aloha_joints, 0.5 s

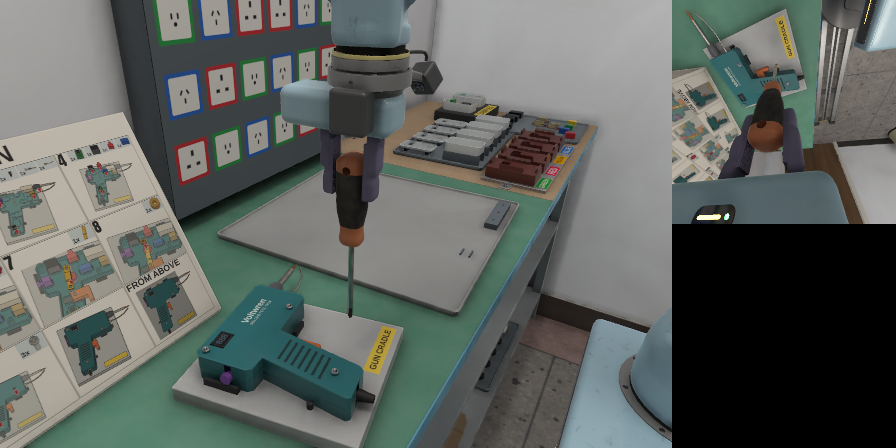R joints 9 10 45 112 -28 72 -76, 399 195 240, 0 0 -100, -100 -9 0, 29. Torso joints 411. Base. Camera 199 555 414, 48 -75 -46, -84 -55 1
[0.164, 0.175, 0.779, 1.959, -0.492, 1.251, -1.334, 0.40, 0.411, 0.000, 0.000, 0.000]

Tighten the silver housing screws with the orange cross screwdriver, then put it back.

[-0.011, 0.260, 0.790, 1.937, -0.557, 1.218, -1.039, 0.00, 0.411, 0.000, 0.000, 0.000]
